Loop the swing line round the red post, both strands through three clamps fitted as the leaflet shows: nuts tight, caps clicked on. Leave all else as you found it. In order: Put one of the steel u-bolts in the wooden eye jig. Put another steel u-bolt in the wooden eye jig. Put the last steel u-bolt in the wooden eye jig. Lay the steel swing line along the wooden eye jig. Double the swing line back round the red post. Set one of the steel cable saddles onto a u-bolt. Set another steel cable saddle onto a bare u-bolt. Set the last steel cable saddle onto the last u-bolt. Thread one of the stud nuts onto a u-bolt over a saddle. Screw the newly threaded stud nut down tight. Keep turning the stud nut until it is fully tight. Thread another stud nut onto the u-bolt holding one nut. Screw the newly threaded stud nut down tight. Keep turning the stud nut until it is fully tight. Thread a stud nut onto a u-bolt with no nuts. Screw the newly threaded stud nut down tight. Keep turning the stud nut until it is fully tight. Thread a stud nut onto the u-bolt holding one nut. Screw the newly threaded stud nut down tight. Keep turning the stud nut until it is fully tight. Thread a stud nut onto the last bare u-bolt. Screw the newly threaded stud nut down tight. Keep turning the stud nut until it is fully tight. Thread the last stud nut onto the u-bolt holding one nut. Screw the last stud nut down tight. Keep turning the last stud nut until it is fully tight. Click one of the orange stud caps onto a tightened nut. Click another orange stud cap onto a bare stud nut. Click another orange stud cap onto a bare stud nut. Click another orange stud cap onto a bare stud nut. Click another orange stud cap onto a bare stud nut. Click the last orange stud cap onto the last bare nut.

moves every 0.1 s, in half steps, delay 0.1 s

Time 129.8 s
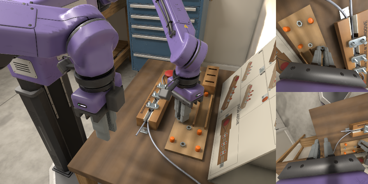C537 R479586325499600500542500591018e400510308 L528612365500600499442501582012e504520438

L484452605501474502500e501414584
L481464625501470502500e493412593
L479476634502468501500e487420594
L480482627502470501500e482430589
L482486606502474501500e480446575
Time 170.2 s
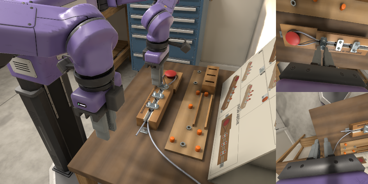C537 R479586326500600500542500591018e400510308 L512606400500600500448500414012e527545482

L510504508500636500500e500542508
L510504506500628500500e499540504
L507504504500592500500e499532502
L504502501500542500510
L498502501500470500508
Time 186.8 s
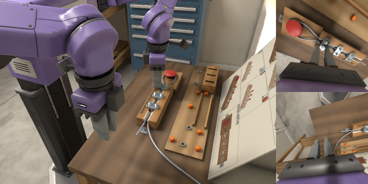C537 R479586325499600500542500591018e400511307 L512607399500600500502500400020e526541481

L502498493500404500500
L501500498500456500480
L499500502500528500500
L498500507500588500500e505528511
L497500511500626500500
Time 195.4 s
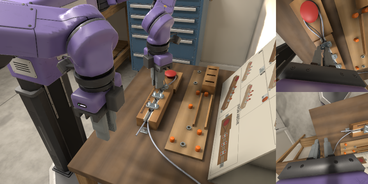C537 R479586325500600500542500591018e400511307 L512607398500600500543500410012e526538479

L502502514500642500500e505548519
Re500498500 L504502514500644500500e504548515
L507502511502644499500e504548514
L509500510502644499500e503544510
Re499500498 L510502508500642500500e500546508
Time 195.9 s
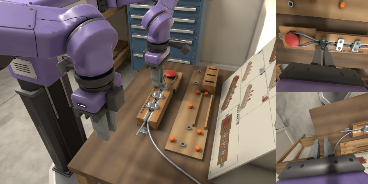C537 R479586325500600500542500591018e400511307 L512607401500600500436500423012e527549483

L510502506500634500500e499546511
L507502504500596500500
L505500503500552500510
L502500501500518500508
hold
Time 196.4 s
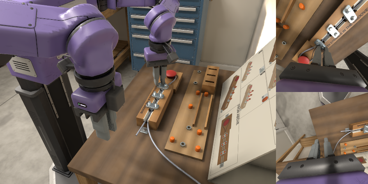C537 R479586325500600500542500591018e400511307 L514607402500600500401500485014e526555485

L500500500
L498500501500492500500
L496500499500454500500
L491500496500408500500e502470493
L490500494500374500500e501462489
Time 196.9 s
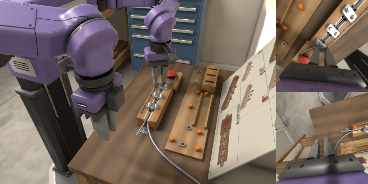C537 R479586325500600500542500591018e400511307 L514607402500600500402500481020e527555485

L490500492500360500500e500458492
Re499498502 L492498492500358500500e499454488
L493500489500358500500e497454482
L497498488500358500500e497456480
L499500488500356500500e495456483
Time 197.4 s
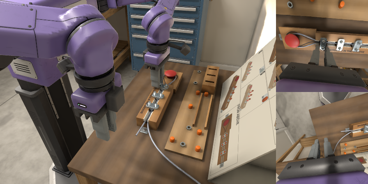C537 R479586325500600500542500591018e400511307 L512607400500600500470500404020e526544482

L501500487500356500500e494454483
L503500489500364500500e492454486
L502498493500404500500e494466491
L501498498500448500480
hold
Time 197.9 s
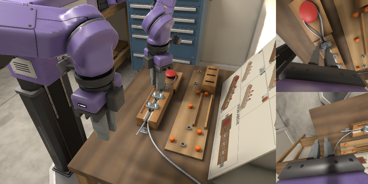C537 R479586325500600500542500591018e400511307 L512607397500600500558500419020e525536479

hold
hold
hold
hold
L500500500500508500500
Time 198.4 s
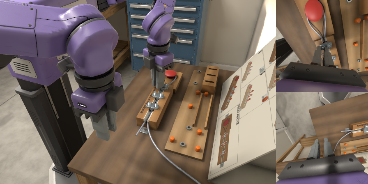C537 R479586325500600500542500591018e400511307 L512607397500600500561500421012e525536479

L499500502500542500500
L498500507500582500500e506532509
L496500509500612500500
L499502511500622500500
L499502511500626500500e505540517
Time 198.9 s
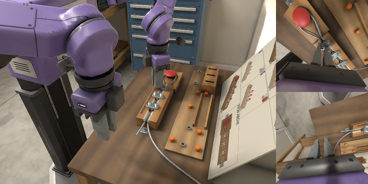C537 R479586325500600500542500591018e400511307 L512607398500600500519500402012e526539480

L501502512500626500500e504544514
L503502512500626500500e504548514
Re499498498 L504502509501620502500e504540514
L504502507501586502500e502530508
hold
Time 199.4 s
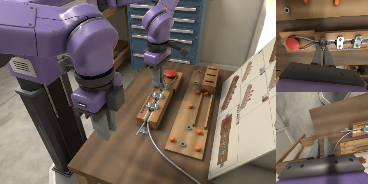C537 R479586325500600500542500591018e400510307 L512607401500600500435500424012e527548483

hold
hold
hold
L502500501500534500500
L505500503500570500500
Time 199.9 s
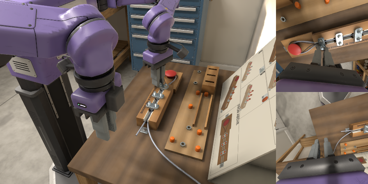C537 R479586325500600500542500591018e400511307 L513607401500600500424500435012e527550484

L507500504500598500500e499530504
L507500504500598500500
L507502502500572500500
hold
hold
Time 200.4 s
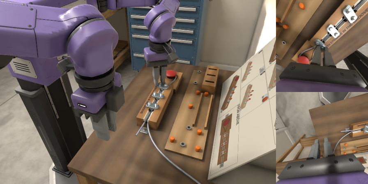C537 R479586325500600500542500591018e400511307 L514607402500600500401500485013e527554485

hold
hold
L500500500500502500510
L500500500500502500507
hold
L500500500
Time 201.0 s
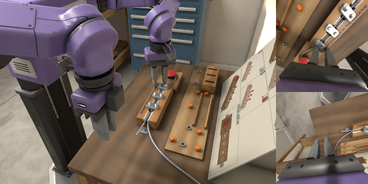C537 R479586325500600500542500591018e400511307 L514607402500600500401500489022e527555485

L500496500
L501478502
L505454503500494500500e502472499
L522436507500476500500e500458506
L543430514500454500500e498452517
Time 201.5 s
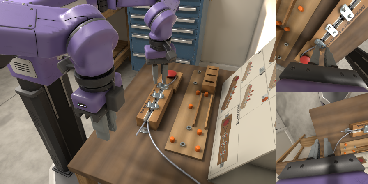C537 R479586325499600500542500591018e400511307 L514604402500600500401500489020e527553485

L565448520500432500500e497458528
L579472525500420500500e495466530
L588492527501412502500e495478530
L590500526500410500500e496484524
L590506526500408500500e497492519
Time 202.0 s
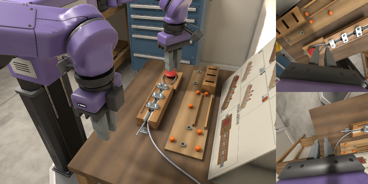C537 R479586325500600500542500591018e400511307 L529595406500600500420500440020e526544491

L586518527500412500500
L577544525500422500500
L563568519500436500500
L538580513501460498500
L518572506501480498500
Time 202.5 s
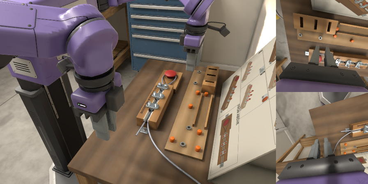C537 R479586325500600500542500591018e400511307 L545603411499600500467499406020e526546493

L504546501
L500524500
hold
hold
hold
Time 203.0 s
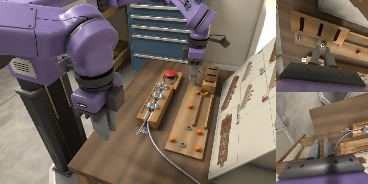C537 R479586325500600500542500591018e400511307 L547611412500600500472500404020e526549493

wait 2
L498510501e501514502
L498522501
L499530502
L501530502
L500520500
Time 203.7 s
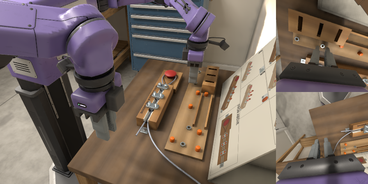C537 R479586325500600500542500591018e400511307 L546614412500600500471500404020e526551493

L500510500
hold
hold
L500500500500500500480
hold
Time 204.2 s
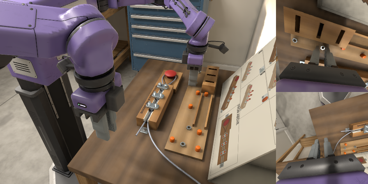C537 R479586325500600500542500591018e400511307 L546616412500600500471500404020e526552493

hold
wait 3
L498476499500498500500
L492450494500492500500
L470428479500474500500
L444426461500452500500e501452473
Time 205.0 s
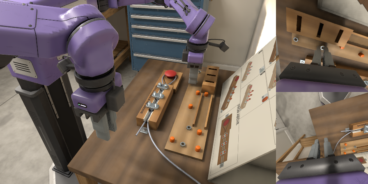C537 R479586325499600500542500591018e400511307 L546613412500600500473500404012e526550493

L416446441500430500500
L399470429500416500500
L389488422501408502500
L386494420498404501500e491452420
L387494422498404501500e485454413
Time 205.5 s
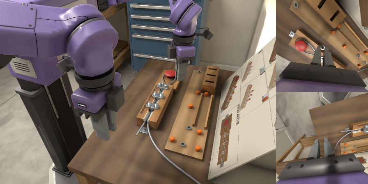C537 R479586325499600500542500591018e400511307 L527602398500600500527500404012e525537479

L391494425498408501500e479454412
L407494436498420501500e477458421
L427496449498436501500e479470435
L456498468500460500500e486482460
Le493492481
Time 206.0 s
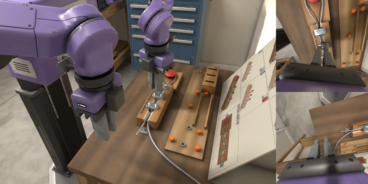C537 R479586325500600500542500591018e400511307 L509601384501600500574499433012e522530466

L495500497
hold
hold
hold
hold
L504506507
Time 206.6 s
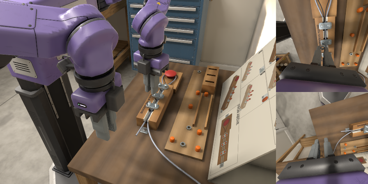C537 R479586325500600500542500591018e400511307 L506601383501600500579500439012e521529463

L509512512
L509518512
L506518507
L501518502
L500516500
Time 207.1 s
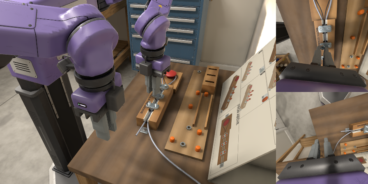C537 R479586325500600500542500591018e400511307 L507604384501600500579500439012e522530464

hold
L500506500
hold
hold
L497502505501542502500
L496502507501586502500e511534512
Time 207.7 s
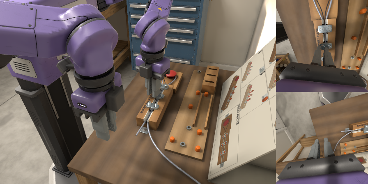C537 R479586325500600500542500591018e400511307 L507606384501600500579500439012e522531464

L494502510501622502500
L495502512500632500500e515552517
L497502513500634500500e513552517
L499502513500634500500e513556517
L501502512501634502500e510554516
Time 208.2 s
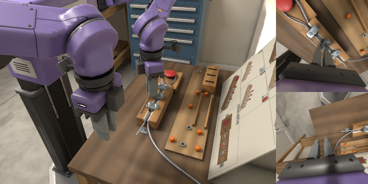C537 R479586325500600500542500591018e400511307 L506606386501600500505500400012e525541468

L503502512501636502500e508550514
L505502511500634500500e505550511
L506502509500634500500e505546511
L508502506500634500500e502546506
Re498504501 L510502506501628502500e500546506
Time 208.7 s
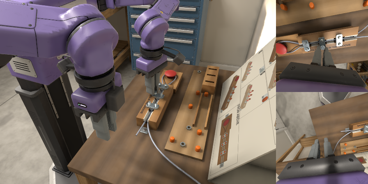C537 R479586325500600500542500591018e400511307 L507606388501600500426500433012e526549470

L507502502501590502500e500538506
L502502501500540500510
L496502499500470500508
L491500498500412500500e501468496
L490498494500374500500e499456490
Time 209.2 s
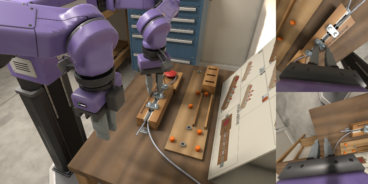C537 R479586325500600500542500591018e400511307 L508606389500600500404500474020e526553471

L490498494500360500500e498448492
L492498492500358500500e496450485
L493500489500358500500e495450487
L497498488500358500500e492448484
L499500488500358500500e490448484
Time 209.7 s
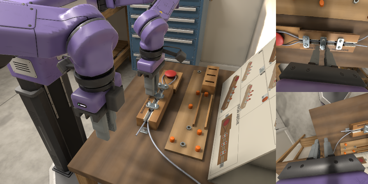C537 R479586325500600500542500591018e400511307 L506606387500600500471500404020e525543468

L501498487500356500500e488446485
L503498489500364500500e488452485
L504500493500402500500
L503500497500456500480
L499500502500530500500
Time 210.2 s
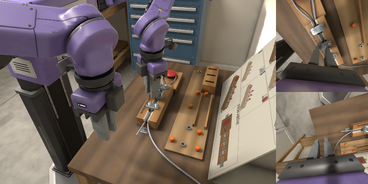C537 R479586325500600500542500591018e400511307 L507606385500600500555500417020e523535465

L496500509500588500500e510532514
L497500511500626500500e513548517
L499500513500640500500e513554517
L502500514500642500500e511554518
L504500514500642500500e508552516
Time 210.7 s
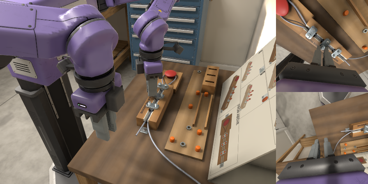C537 R479586325500600500542500591018e400511307 L506606386500600500493500400012e525542468

L505500511500644500500e506550517
L507500511500644500500e505550513
L510500508500644500500e502550508
L510500506500634500500e500550508
L507502504500596500500
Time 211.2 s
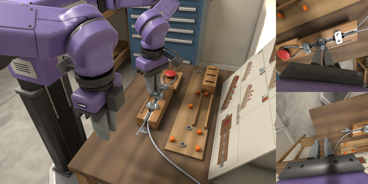C537 R479586325500600500542500591018e400512307 L508606389500600500410500456012e526553471

L502500501500544500510
L496502499500472500508
L493500496500412500500e502466493
L490500494500374500500
L490498492500360500500e498450492
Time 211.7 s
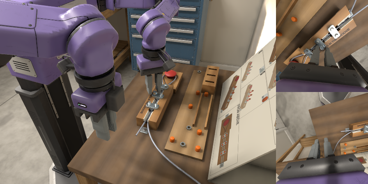C537 R479586325500600500542500591018e400511307 L508606389500600500410500457020e526551470

Re498498501 L492498492500358500500e497452488
L493498489500356500500e495454487
L497500488500356500500e492450484
L499500488500356500500e490448484
L501500487500358500500e490452484
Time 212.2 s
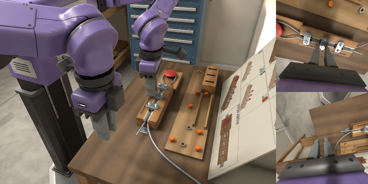C537 R479586325500600500542500591018e400511307 L506606386500600500492500400020e525540467

L503498489500366500500e488452487
L504500493500404500500e491468490
L501500498500456500480
L499500502500530500500
L496500509500588500500e509530512
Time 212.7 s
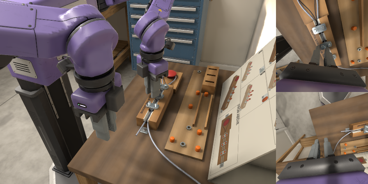C537 R479586325500600500542500591018e400511307 L507606385500600500559500419012e523535465

L497500511500626500500e513546517
L499500513500640500500e513554519
L502500514500642500500e511554518
L504500514500642500500e508552516
L505500511500642500500e506548517
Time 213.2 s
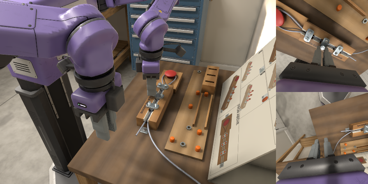C537 R479586325500600500542500591018e400511307 L506606387500600500473500404012e526545469

L507500511500642500500e505548511
L510500508500642500500e502548508
Re498500501 L510500506500636500500e500550506
L507500504500596500500
L504500501500552500500
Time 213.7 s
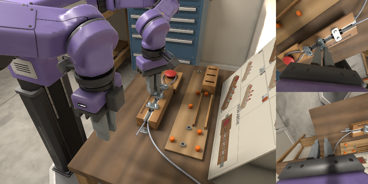C537 R479586325500600500542500591018e400512307 L508606389500600500407500465012e526553471

hold
hold
hold
hold
L496500499500454500510
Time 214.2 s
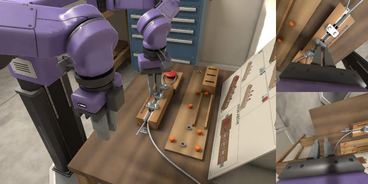C537 R479586325500600500542500591018e400511307 L509606389500600500401500487012e526556471

L491500498500406500508e500466494
L488500495500370500500e499458490
L490498492500360500500e498452492
L492498492500358500500e496452485
L493500489500358500500e495450487
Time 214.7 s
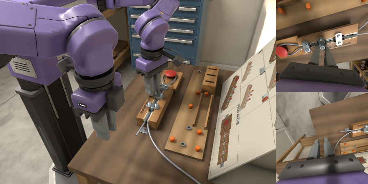C537 R479586325499600500542500591018e400511307 L507606388500600500443500418020e526547469

L497498488500358500500e492446486
L499500488500356500500e490446484
L501498487500356500500e490452484
L503500489500364500500
L504500493500404500500
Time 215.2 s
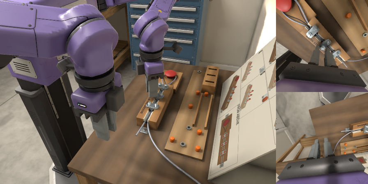C537 R479586325500600500542500591018e400511307 L506606385500600500533500406020e524538466

L501500498500456500480
L499498502500530500500
L496500509500588500500e509534512
L497500511500626500500e513550517
L497500513500640500500e513558519
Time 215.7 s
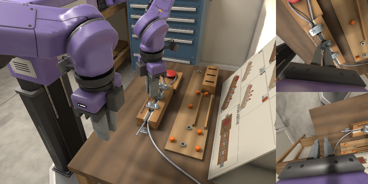C537 R479586325500600500542500591018e400511307 L506606386500600500524500403012e524538467

L501500512500642500500e510554516
L503500512501642502500e508552514
L505500511501642502500e505552513
L507500511500642500500e505548513
L508500508500644500500e503548510
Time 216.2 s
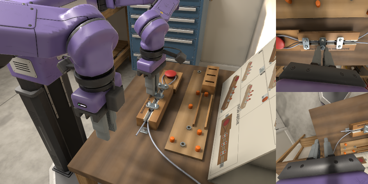C537 R479586325500600500542500591018e400511307 L507606388500600500436500423012e526547469

Re498500501 L510500506500636500500e500546508
L507500504501596502500
L502500501501544502510
L496502499500470500508
L491500498500412500500e501468496
